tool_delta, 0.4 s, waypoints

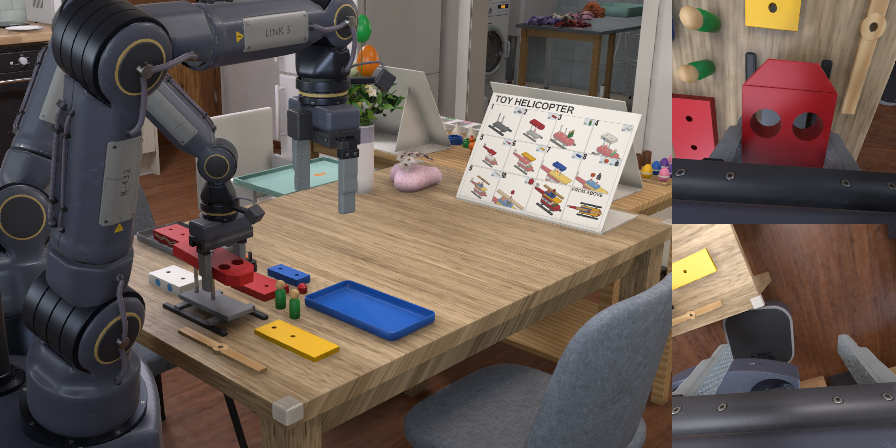R -17 336 1124, 0 100 0, 50 0 -87, 110. L -206 614 1501, 0 100 2, -70 1 -72, 63. Base. Camera 693, 0 32 95, 100 0 0

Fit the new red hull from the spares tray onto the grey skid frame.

R501499500 L500499501500499500515 B500500500
